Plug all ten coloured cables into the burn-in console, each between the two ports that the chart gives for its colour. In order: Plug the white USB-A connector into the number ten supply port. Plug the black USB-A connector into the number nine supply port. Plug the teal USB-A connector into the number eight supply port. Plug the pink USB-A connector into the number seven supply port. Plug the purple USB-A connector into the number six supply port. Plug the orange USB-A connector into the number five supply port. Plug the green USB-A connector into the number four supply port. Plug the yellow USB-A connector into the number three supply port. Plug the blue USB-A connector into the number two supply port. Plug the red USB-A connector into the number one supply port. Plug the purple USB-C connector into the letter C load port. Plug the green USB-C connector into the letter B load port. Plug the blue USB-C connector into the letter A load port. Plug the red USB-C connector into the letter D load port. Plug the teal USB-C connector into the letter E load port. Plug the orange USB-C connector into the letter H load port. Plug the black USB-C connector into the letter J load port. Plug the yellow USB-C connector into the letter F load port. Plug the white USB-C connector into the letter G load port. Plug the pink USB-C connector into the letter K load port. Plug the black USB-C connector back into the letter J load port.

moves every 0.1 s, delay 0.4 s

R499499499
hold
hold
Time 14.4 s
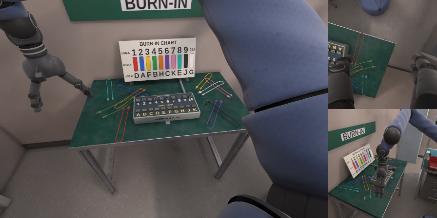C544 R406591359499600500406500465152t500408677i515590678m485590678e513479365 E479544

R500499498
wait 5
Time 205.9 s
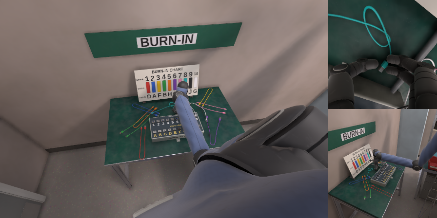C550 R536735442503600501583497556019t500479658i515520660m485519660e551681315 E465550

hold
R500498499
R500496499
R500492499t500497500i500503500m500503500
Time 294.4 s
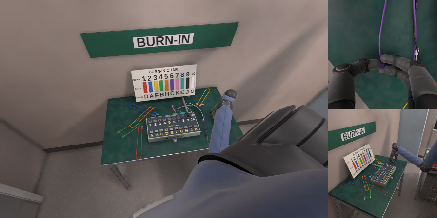C550 R604728417497600502404497529003t500484659i515505660m485514660e559687295 E465550

R499492499m500494498
R498486500i500496498
R495476502500501499500m500494497
R490466505501502498500t500507497i500495498
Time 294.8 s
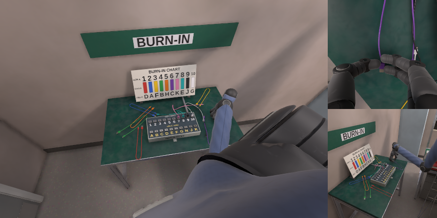C550 R604728417497600502404497529003t500484659i515505660m485514660e559687295 E465550

R482457510504505497500t500507496i500495497m500493496
R475454515507508496500t500508495i500494496m500492496
R468457520511512494500t500509495i500494496e520497500
R462462523515516493500t500510494i500493496m500491495e528496496
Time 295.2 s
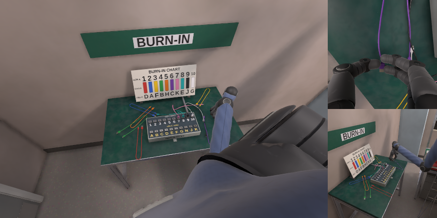C550 R602721418499600502405498530003t500484659i515504660m485514661e562686296 E465550

R459466525520520494500e535494493
R458471525524522496500e544490494
R462478520524520499500
R468484515521516502500
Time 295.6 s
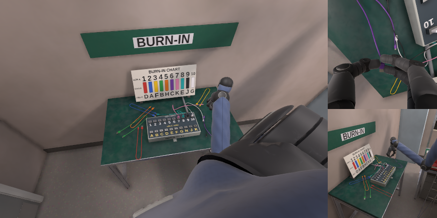C550 R591703426508599514410501543002t500484659i515504660m485514661e572685295 E465550

R470486512520515503500
R470488510520515505500
R472490509519513508500
R471491508518512510500
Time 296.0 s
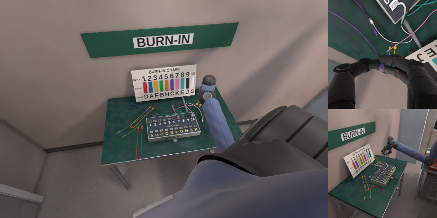C550 R574693436523589540427489567002t500484659i515503660m485514661e594678294 E465550

R469491507518513511500
R465492506520515515500e503490525
R458493506523517521500e467518505
R454495504523518525500e442541480
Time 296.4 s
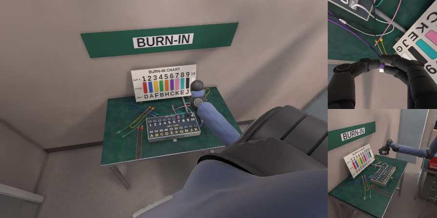C550 R562689441526577557444464574002t500484659i515503660m485514661e613667303 E465550

R457496501519516526500e440543465
R463498499516513525500
R465499497515512526500
R461501493515513532500e453526454
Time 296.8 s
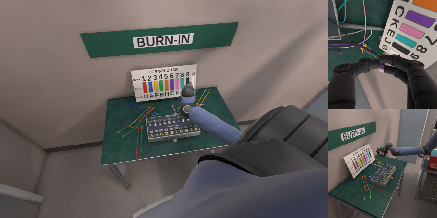C550 R546686445524563574475431568001t500484659i515503660m485514661e606669308 E465550

R457503487515513538500e456523448
R464506474514513541500e468517437
R474508463512511541500
R489511456510509539500
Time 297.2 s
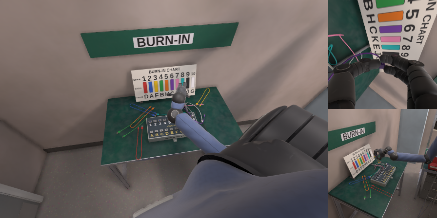C550 R530685446517554583519416551001t500484659i515502660m485514661e584682293 E465550

R502514454509508537500
R508521456508506536500e524490431
R509531461507505534500e527487440
R507538469506503528500
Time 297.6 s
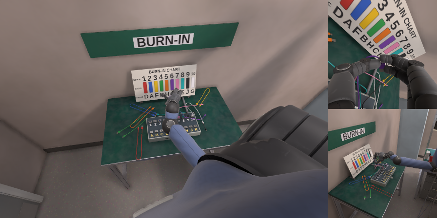C550 R516688435504544589572437528001t500485659i515502659m485514661e574688265 E465550

R504537479504501519500
R502530488502500511500
R501520494501500504500
R501511497
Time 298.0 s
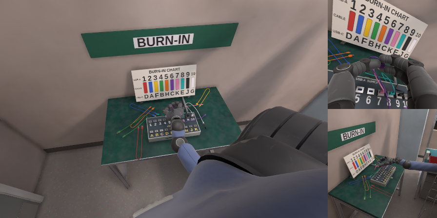C550 R518699419494535594597479514001t500485659i515501659m485514661e580684241 E465550

hold
hold
hold
hold
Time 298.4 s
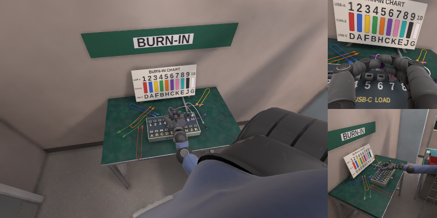C550 R518710414490530595599492513001t500485660i515501659m485514661e581682236 E465550

hold
hold
hold
hold
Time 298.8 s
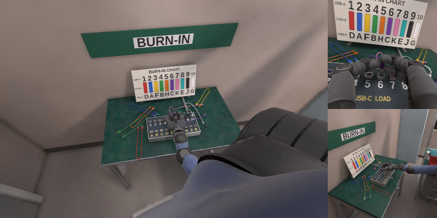C550 R519710414490530595599492513001t500485660i515501659m485514661e581682236 E465550

hold
hold
hold
hold
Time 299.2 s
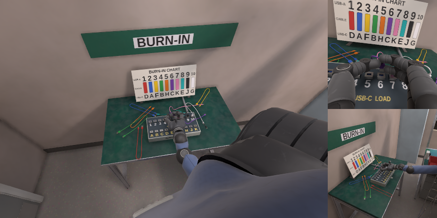C550 R519710414490530595599492513001t500485660i515501659m485514661e581682236 E465550

hold
hold
R501501498
R502502497499499499500
